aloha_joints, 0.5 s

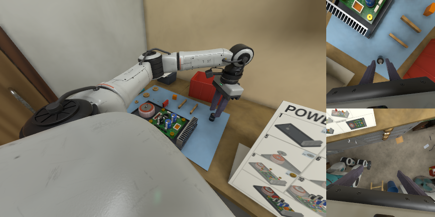R joints 30 116 -6 120 123 -100 24, 275 -416 217, 0 0 -100, 0 -100 0, 128. L joints 89 42 -82 80 -91 98 13, 540 261 67, 0 0 -100, 43 90 0, 38. Torso joints 362. Base. Head 58 42. Camera 115 71 438, 40 63 -67, 84 -54 0
[1.562, 0.724, -1.429, 1.398, -1.597, 1.702, 0.224, 0.29, 0.523, 2.027, -0.108, 2.086, 2.146, -1.743, 0.418, 1.00, 0.362, 0.000, 0.000, 0.000, 1.004, 0.733]

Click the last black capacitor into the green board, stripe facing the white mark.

[1.507, 0.728, -1.446, 1.405, -1.628, 1.643, 0.224, 0.29, 0.523, 2.027, -0.108, 2.086, 2.146, -1.743, 0.418, 1.00, 0.362, 0.000, 0.000, 0.000, 1.002, 0.733]
